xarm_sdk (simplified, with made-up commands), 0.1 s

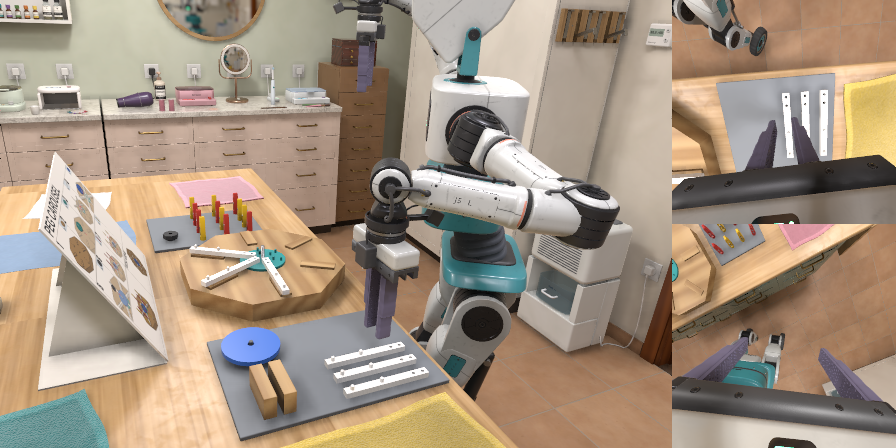R 329 -174 1250, 0 0 -100, 0 -100 0, 128. L 198 550 945, 0 0 -100, -61 79 0, 27. Base. Camera 158 1313 1442, 14 -91 -38, -98 -17 5
right.set_servo_cartesian([329.2, -174.2, 1249.7, -179.9, 0.0, 0.0])
right.set_gripper_position(850)
left.set_servo_cartesian([197.7, 549.9, 944.6, -179.9, 0.2, -142.5])
left.set_gripper_position(178)
base.move(0.0, 0.0, 0.0)

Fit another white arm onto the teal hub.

right.set_servo_cartesian([329.5, -174.0, 1249.8, -180.0, 0.0, 0.0])
left.set_servo_cartesian([190.6, 555.6, 929.7, -179.9, 0.3, -146.0])
